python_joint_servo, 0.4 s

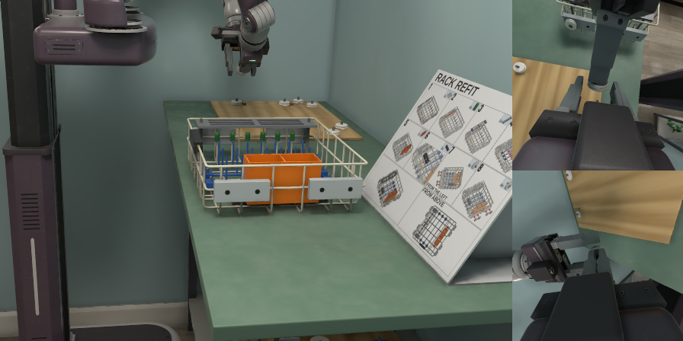R joints -15 10 69 76 84 48 -59, 388 71 194, 1 77 -63, 1 -63 -77, 7. L joints 8 20 46 97 63 45 -156, 385 95 179, 0 -64 -77, -100 0 0, 52. Torso joints 875. Base. Camera 93 -1619 459, 19 93 -31, 98 -18 4
right.servo_j([-0.263, 0.182, 1.211, 1.318, 1.474, 0.845, -1.026])
right.gripper.move(0.007)
left.servo_j([0.148, 0.348, 0.805, 1.690, 1.108, 0.781, -2.714])
left.gripper.move(0.052)
torso.move(0.875)
base.move(0.000, 0.000, 0.000)

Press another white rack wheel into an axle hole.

right.gripper.move(0.000)
left.servo_j([0.146, 0.347, 0.804, 1.690, 1.108, 0.782, -2.712])
left.gripper.move(0.000)
